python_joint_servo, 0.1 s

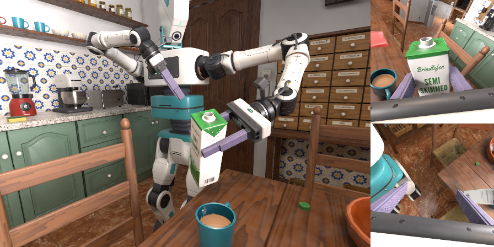R joints 113 0 -95 94 -44 61 -48, 252 180 310, -36 40 -84, 74 68 0, 128. L joints 34 102 -69 103 13 38 -93, 452 396 200, 68 -63 -37, -48 -77 43, 67. Torso joints 366. Camera 855 641 338, -80 -57 -19, -58 81 -2
right.servo_j([1.972, 0.005, -1.651, 1.642, -0.760, 1.056, -0.842])
right.gripper.move(0.128)
left.servo_j([0.595, 1.775, -1.208, 1.796, 0.230, 0.655, -1.628])
left.gripper.move(0.067)
torso.move(0.366)

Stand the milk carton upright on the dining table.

right.servo_j([1.921, 0.032, -1.729, 1.751, -0.831, 0.783, -0.689])
left.servo_j([0.630, 1.828, -1.275, 1.780, 0.216, 0.844, -1.829])
left.gripper.move(0.059)
